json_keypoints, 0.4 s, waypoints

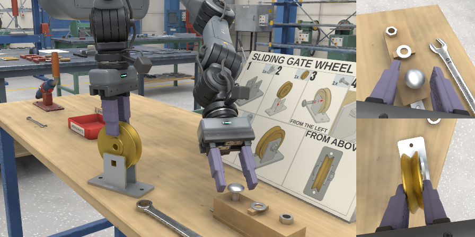R 484 -198 130, 6 2 -100, 38 -93 0, 24. L 732 -102 74, 68 -32 -66, -43 -90 -1, 46. Base. Camera 1181 -567 355, -77 58 -25, 60 80 1
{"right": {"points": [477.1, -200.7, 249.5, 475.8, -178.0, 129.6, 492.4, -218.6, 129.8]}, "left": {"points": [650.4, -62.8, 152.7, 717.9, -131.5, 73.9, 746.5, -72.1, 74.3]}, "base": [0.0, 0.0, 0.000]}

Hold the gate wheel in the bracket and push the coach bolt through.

{"right": {"points": [477.8, -200.9, 253.3, 481.0, -189.2, 133.5, 488.6, -207.7, 133.5]}, "left": {"points": [651.5, -62.2, 152.8, 727.4, -113.7, 74.3, 738.7, -90.4, 74.2]}, "base": [-0.2, 0.0, 0.000]}
